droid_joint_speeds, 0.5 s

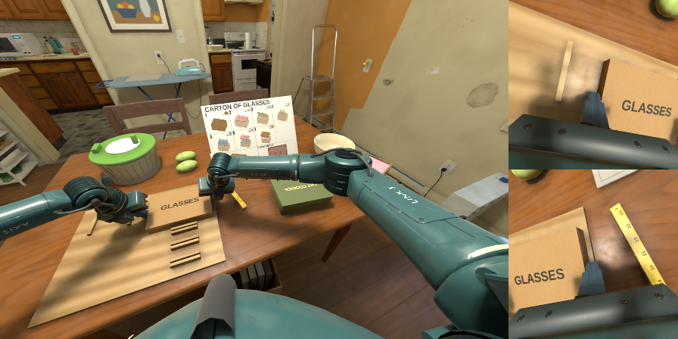R joints 77 8 -94 74 -114 61 64, 544 67 792, 31 25 -92, 17 -96 -20, 0. L joints 71 63 -89 103 -112 55 57, 508 291 793, 37 -13 -92, 16 -97 20, 0. Torso joints 334. Base. Head -9 40. Camera 113 -14 1272, 76 -12 -64, -16 -99 0

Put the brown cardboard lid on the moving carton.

[0.00, -0.04, 0.00, -0.04, 0.00, 0.00, 0.00, 1.00, 0.00, -0.02, 0.01, 0.01, -0.01, 0.00, 0.03, 1.00, 0.000, 0.000, 0.000, 0.000, 0.00, 0.00]
